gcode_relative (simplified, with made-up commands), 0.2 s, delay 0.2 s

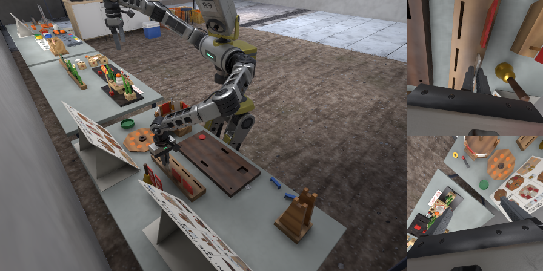R 510 -210 472, 0 0 -100, 34 94 0, 110. L 487 288 68, 0 0 -100, 97 25 0, 8. Base. Camera 623 1008 800, -33 -70 -63, -90 43 -1

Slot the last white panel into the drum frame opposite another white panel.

T2 G91 G1 X0.2 Y0.0 Z6.0 A0.0 B0.0 C0.0 S0.0
